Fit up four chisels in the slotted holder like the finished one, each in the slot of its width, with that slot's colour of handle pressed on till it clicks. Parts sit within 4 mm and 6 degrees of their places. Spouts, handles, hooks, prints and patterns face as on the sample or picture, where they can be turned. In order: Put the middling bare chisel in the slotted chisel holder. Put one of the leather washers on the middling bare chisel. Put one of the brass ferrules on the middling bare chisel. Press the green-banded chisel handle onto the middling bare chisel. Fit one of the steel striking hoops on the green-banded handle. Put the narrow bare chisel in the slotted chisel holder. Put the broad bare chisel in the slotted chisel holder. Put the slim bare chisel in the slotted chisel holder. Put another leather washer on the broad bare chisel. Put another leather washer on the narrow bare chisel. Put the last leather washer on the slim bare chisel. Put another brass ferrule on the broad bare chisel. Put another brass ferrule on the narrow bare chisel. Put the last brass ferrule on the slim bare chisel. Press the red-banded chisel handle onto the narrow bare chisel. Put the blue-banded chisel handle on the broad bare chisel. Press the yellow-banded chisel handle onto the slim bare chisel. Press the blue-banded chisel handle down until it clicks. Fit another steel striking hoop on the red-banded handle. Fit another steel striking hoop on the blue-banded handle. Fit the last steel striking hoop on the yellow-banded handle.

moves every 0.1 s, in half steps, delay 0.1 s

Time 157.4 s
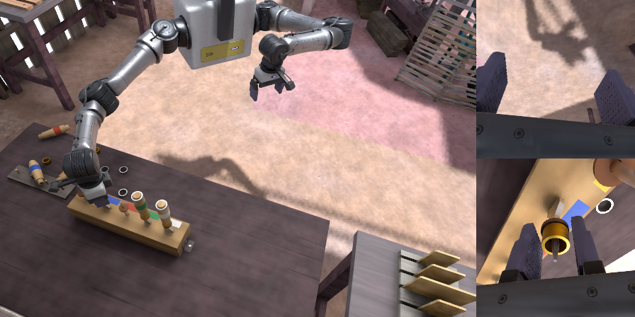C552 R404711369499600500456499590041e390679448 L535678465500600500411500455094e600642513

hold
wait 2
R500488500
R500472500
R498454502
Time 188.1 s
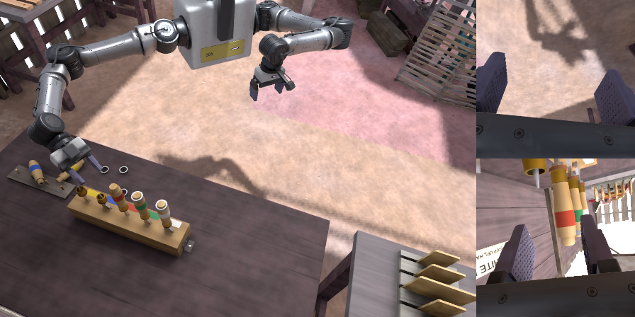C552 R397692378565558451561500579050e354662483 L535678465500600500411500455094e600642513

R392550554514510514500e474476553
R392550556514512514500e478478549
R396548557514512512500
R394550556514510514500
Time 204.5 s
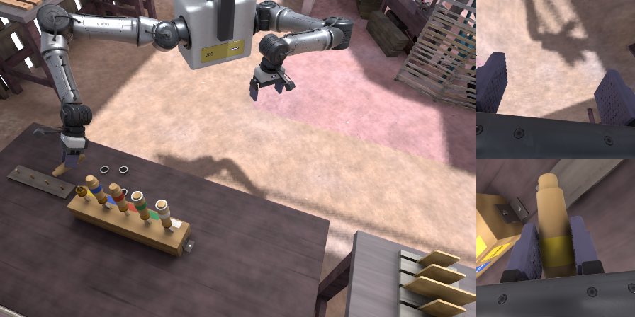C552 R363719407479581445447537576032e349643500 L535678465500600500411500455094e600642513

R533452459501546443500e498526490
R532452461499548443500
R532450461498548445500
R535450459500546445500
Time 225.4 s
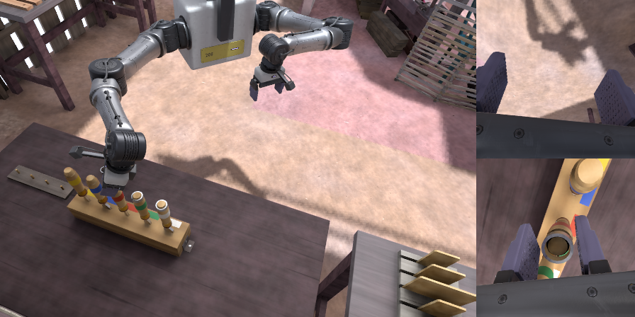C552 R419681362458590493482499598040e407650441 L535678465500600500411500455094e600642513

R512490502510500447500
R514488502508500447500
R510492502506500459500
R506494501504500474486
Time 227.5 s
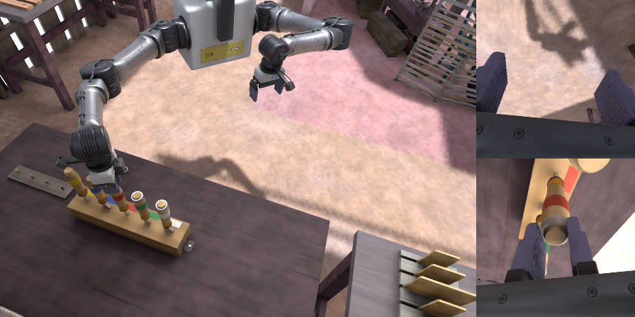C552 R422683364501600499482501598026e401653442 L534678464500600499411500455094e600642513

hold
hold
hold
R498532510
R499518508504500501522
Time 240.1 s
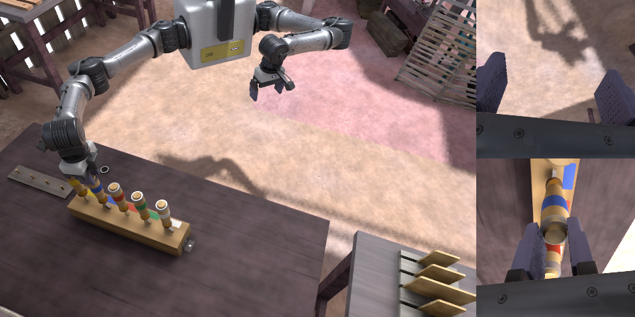C552 R405681370500600501508499600027e389654448 L535678465500600500411500455094e600642513

R493488545501504504500
R486512579503506509500
R480534604502508510500
R476550616504510513500
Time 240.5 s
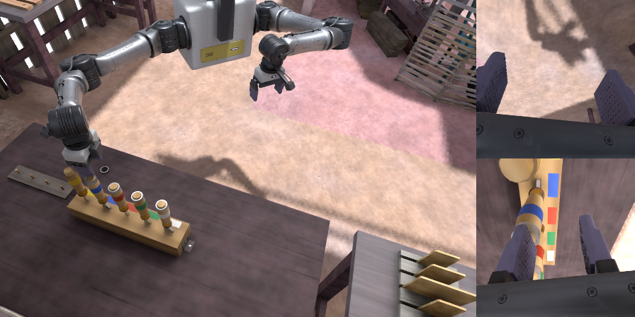C552 R402682384494600502512499599048e376658457 L535678465500600500411500455094e600642513

R472560613504512515500
R468570602505514517500
R463584591505514517500
R459596579505514517500
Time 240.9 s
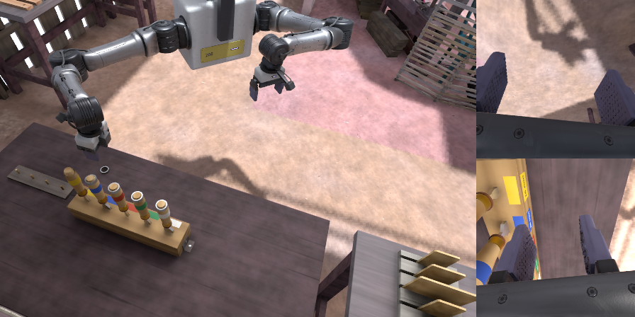C552 R396696406483598505521499598048e361663472 L535678465500600500411500455094e600642513

R455604568505514517500
R453610557505514517500
R456610546505512517500
R463604533504510515500
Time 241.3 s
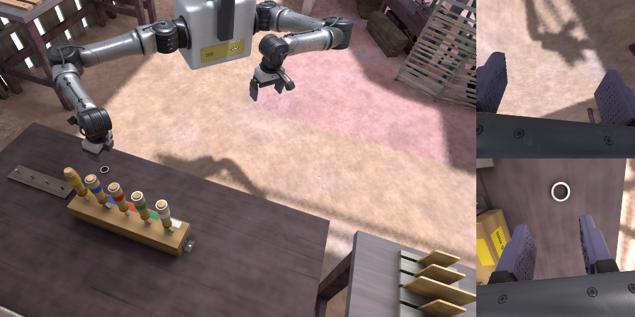C552 R387718418472595511530498595048e355665481 L535678465500600500411500455094e600642513

R472592522500506510500
R482570511
R491546507
R498522502
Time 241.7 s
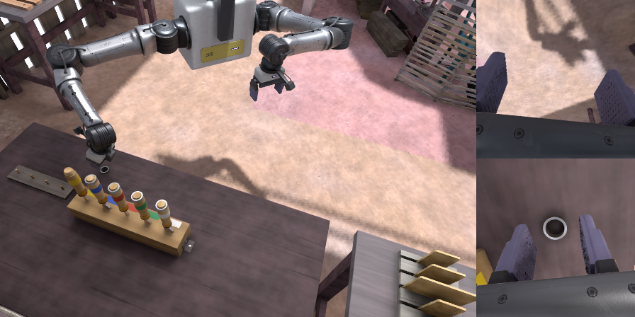C552 R383733421468594512533500594048e355667481 L535678465500600500411500455094e600642513

R500508500
hold
hold
R499508496
R497516493500502500500
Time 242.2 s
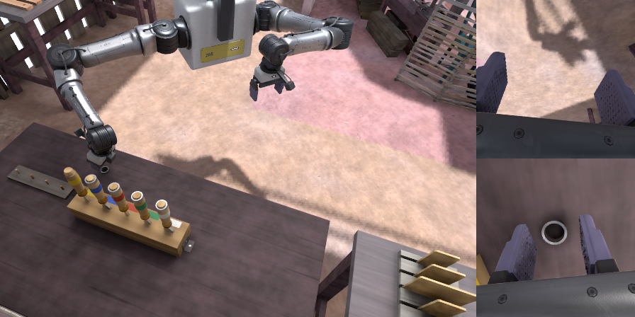C552 R383735421468594512533500594048e355667481 L535678465500600500411500455094e600642513

R495526495
R496532497
R496530499
R498524502
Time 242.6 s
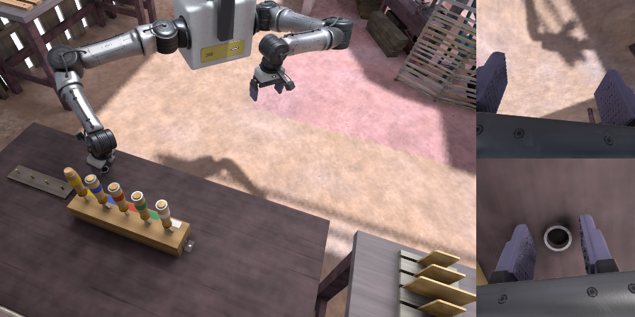C552 R382740420468594512534499594048e356668479 L535678465500600500411500455094e600642513

hold
hold
R500500500
R500500500500500500460
R500500500500500500460
R500500500500500500460
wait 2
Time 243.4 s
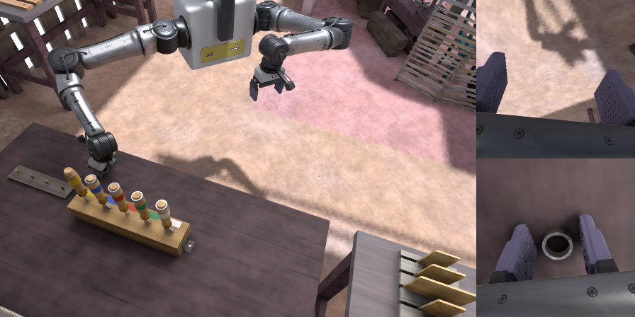C552 R381742420468594512534500594048e356668479 L535678465500600500411500455094e600642513

hold
R500500500500500500460
R500500500500500500463
hold
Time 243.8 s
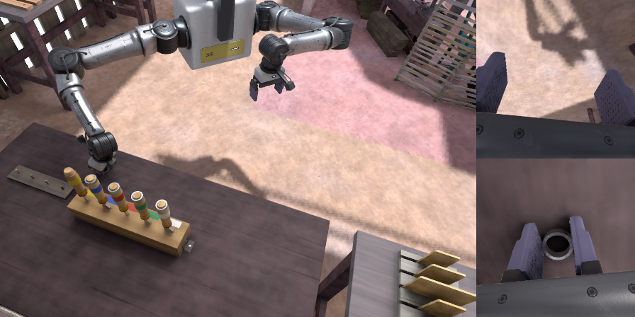C552 R381742420468594512534500594030e356668479 L535678465500600500411500455094e600642513

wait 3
R502486500
R502466498
R503430492
R504398486 L500500500
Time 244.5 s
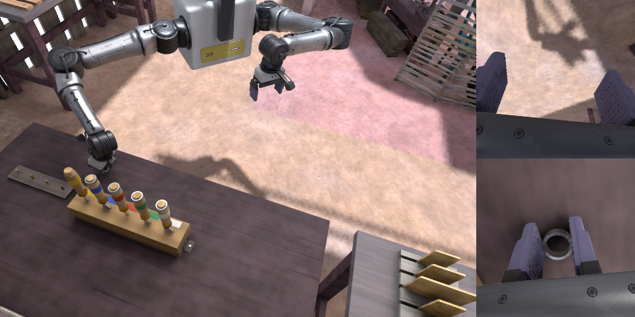C552 R382738420468594512533500594030e355667480 L535678465500600500411500455094e600642513

R498370475
R489356464
R483360451
R483374443
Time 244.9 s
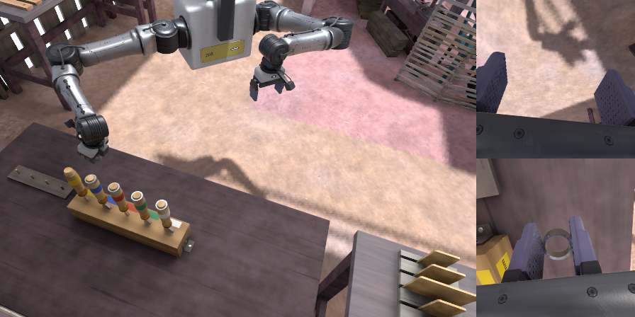C552 R381711414468594512533500594030e356665479 L535678465500600500411500455094e600642513

R488408448
R494440459
R499462467
R499464467e520482473 Le500502500
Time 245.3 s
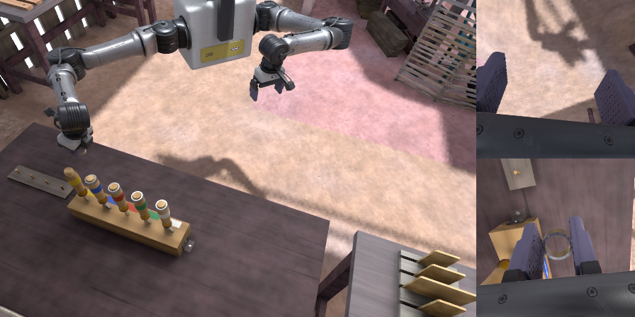C552 R379694405468594512534499594030e361664472 L535678465500600500411500455094e600642513

R499462465e524470473
R505446442500500500500e541458456
R513430417e567446436
R521428404e587446424
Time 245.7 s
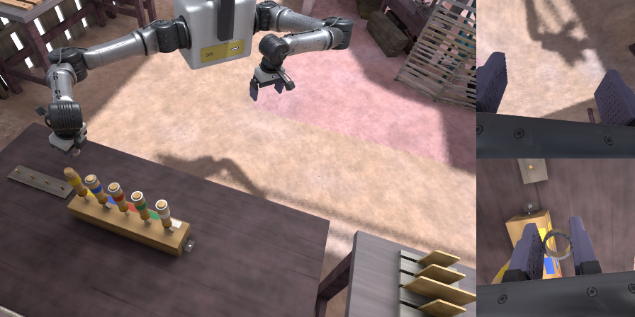C552 R379685395468594513534499594030e369656463 L535678465500600500411500455094e600642513

R525436405e599450424
R522464426
R516488450
R508514475
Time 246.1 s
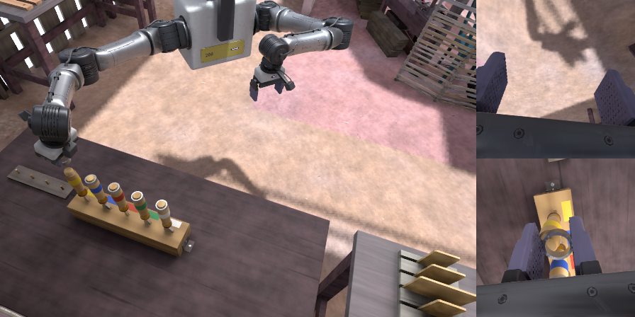C552 R383674378468594513534499594030e386648451 L535678465500600500411500455094e600642513

R504524490
R500522500
hold
hold
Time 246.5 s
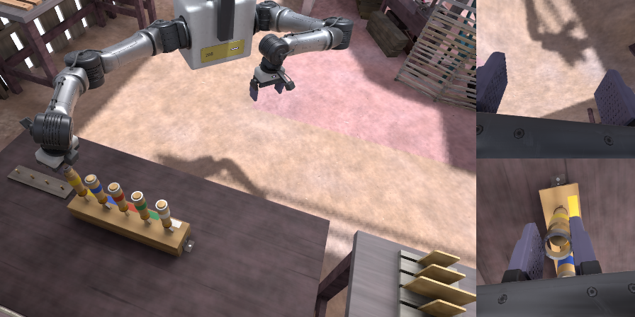C552 R384678377468594512533499594030e387650450 L535678465500600500411500455094e600642513

hold
R500506500
R500512500
R500516500
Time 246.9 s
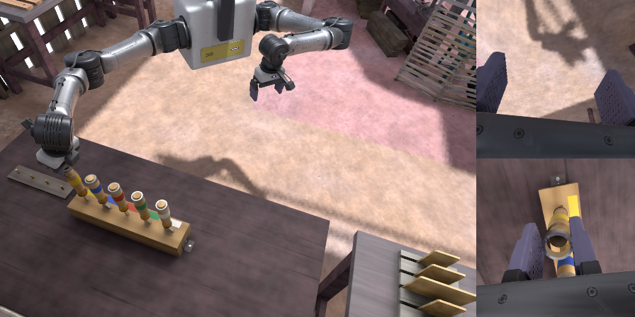C552 R384679376468594512534499594030e387650450 L535678465500600500411500455094e600643513

R502516500
R502514500
R500512500500500500510
R500514500
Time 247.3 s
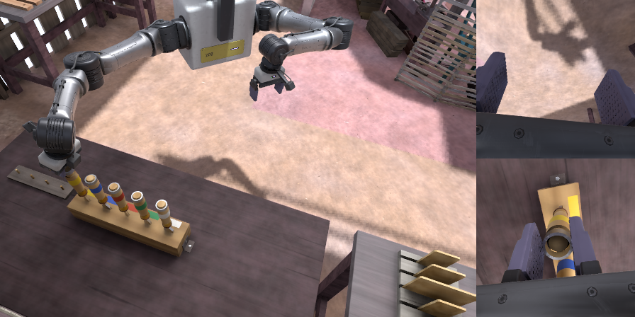C552 R384680376468594512533499594030e386651450 L535678465500600500411500455094e600642513

hold
hold
hold
hold
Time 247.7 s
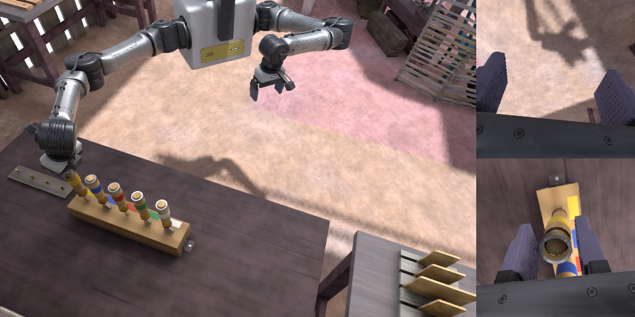C552 R384683377468594513534499594040e386652450 L535678465500600500411500455094e600643513

R498496498
R500496500499500496500
R504496501496500489500
R507494497491500480500
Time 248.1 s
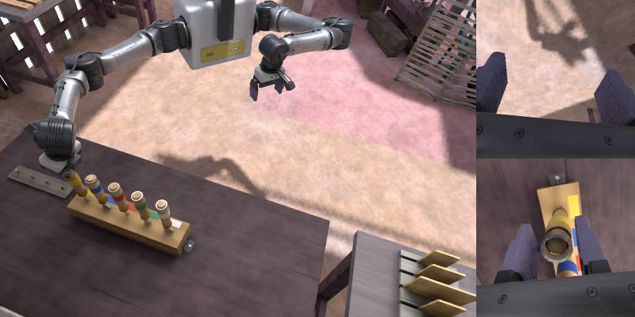C552 R384682376471595511534499594040e385652451 L535678465500600500411500455094e600643513

R509490495488500472500
R509488497487500466500
R510488498489500466500
R509490497492500474500
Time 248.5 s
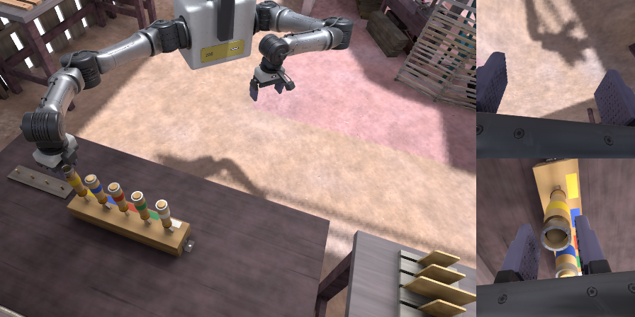C552 R386680376492600503533500594040e382653453 L535678465500600500411500455094e600643513

R507494497495500483500
hold
R500500500498500498500
hold
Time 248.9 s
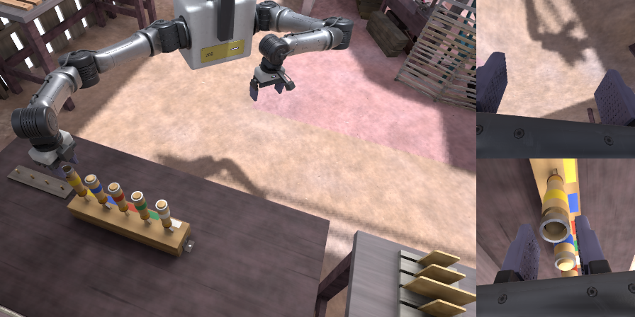C552 R387679375500600500533500594040e381653454 L535678465500600500411500455094e600643513

R500500500500500500486
hold
hold
hold
hold
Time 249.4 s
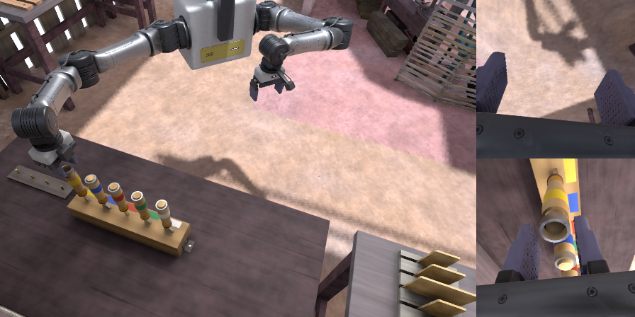C552 R387679375500600500533500594029e381653454 L535678465500600500411500455094e600643513

hold
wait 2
R498508502
R497516504
R497520504
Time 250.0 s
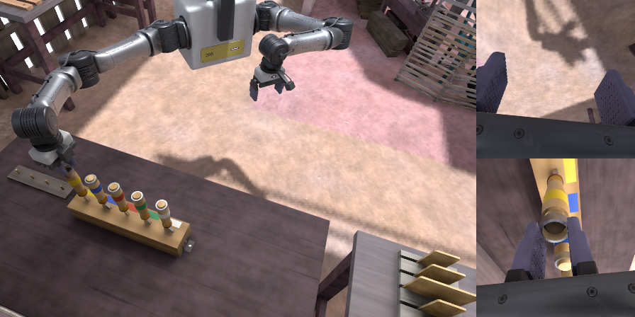C552 R387680375500600500533500594026e380653454 L535678465500600500411500455094e600642513

R499524504
R499532506
R499540508
R498548510
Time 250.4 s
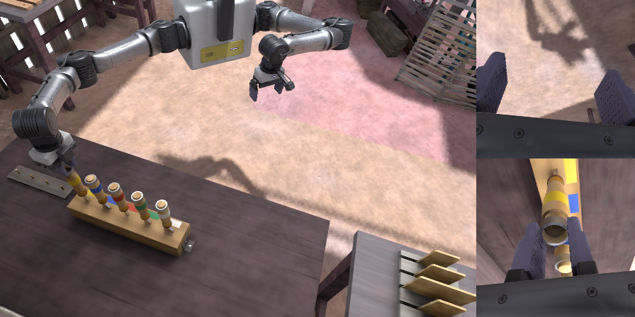C552 R387680375500600500533500594026e379654455 L534678464500600499411500455094e600642513

R498554512
R500556512
R500554512
hold
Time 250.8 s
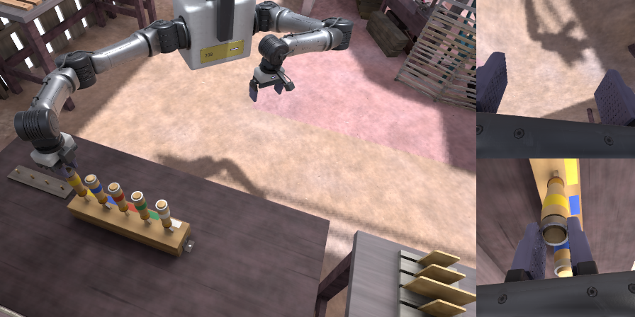C552 R387682375500600499533501594026e377656456 L534678464500600499411500455094e600643513

R505506509502500500500 L505502509
hold
hold
hold
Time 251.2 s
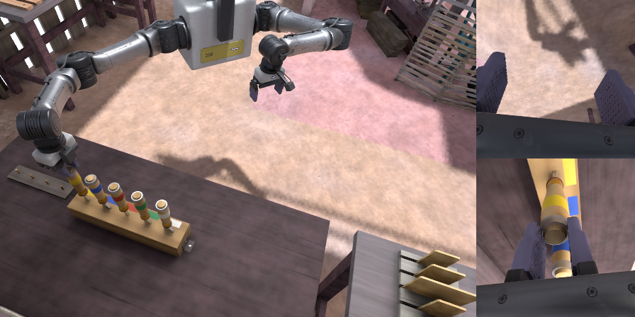C552 R388683377500600499533501594026e378655456 L535679465500600500411500455094e600643513

L500500500
hold
R502502502
R500492502
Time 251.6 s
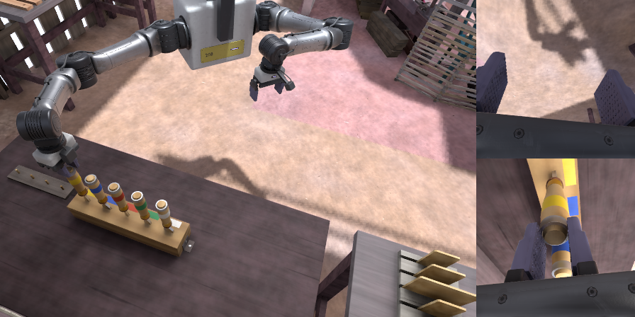C552 R387683376500600499533501594026e378655456 L535678465500600500411500455094e600643513

R502478502500500500540
R503464507500500500540
R505462517500500500540
R512474542500500500540
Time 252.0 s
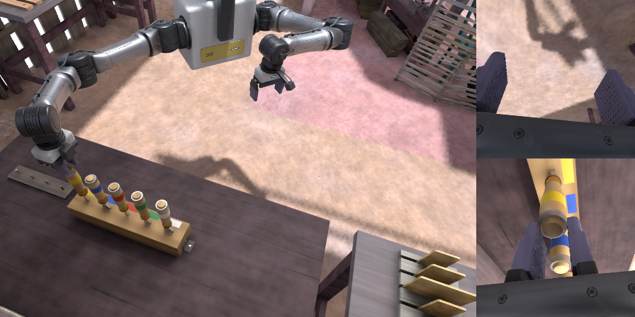C552 R388678377500600499533501594026e377654456 L535678465500600500411500455094e600643513

R520486568500500500540
R527490589500500500540
R531490598500500498540
R530488594500500498540
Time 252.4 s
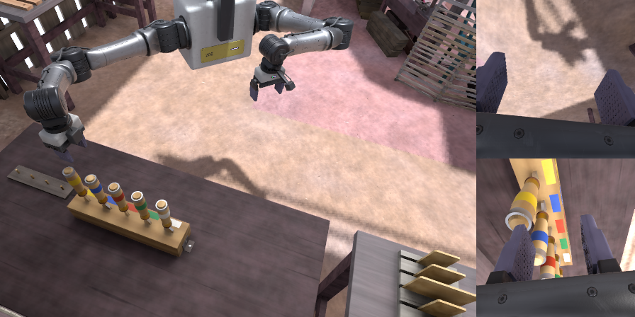C552 R392674392500600498533502594059e366657466 L535678465500600500411500455094e600643513

R526490579
R518494555
R511498534
R506500515
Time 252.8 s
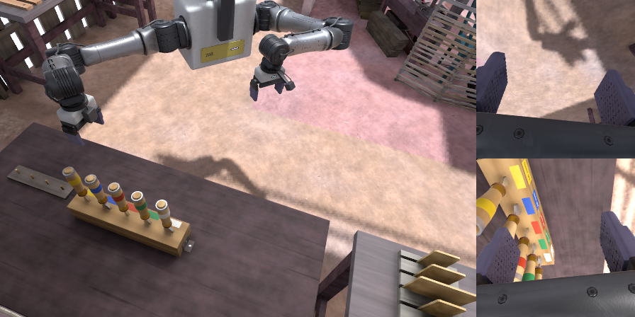C552 R397672406500600498533502594094e361659473 L535678465500600500411500455094e600643513

hold
hold
R500500500
hold
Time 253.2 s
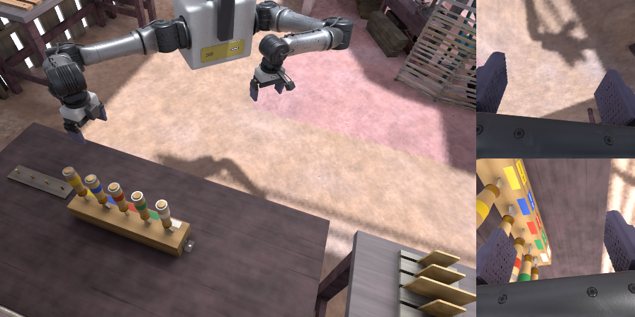C552 R397672407501600499533501594094e360659473 L535678465500600500411500455094e600643513

hold
hold
hold
hold
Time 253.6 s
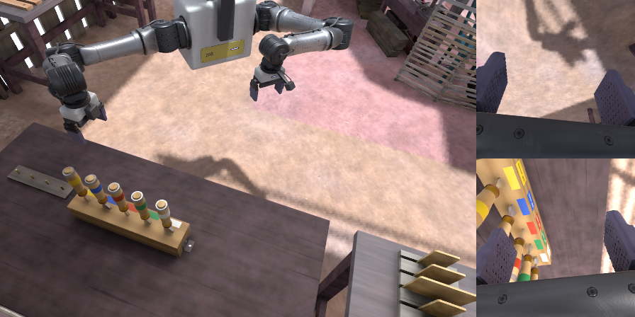C552 R397672407501600499533501594094e360659473 L535678465500600500411500455094e600643513

hold
hold
hold
hold
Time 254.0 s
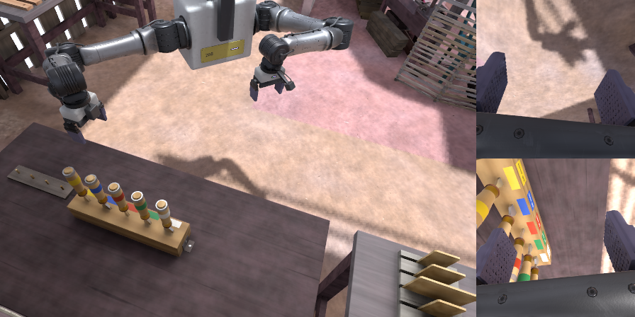C552 R397672407501600499533501594094e360659473 L535678465500600500411500455094e600643513

done
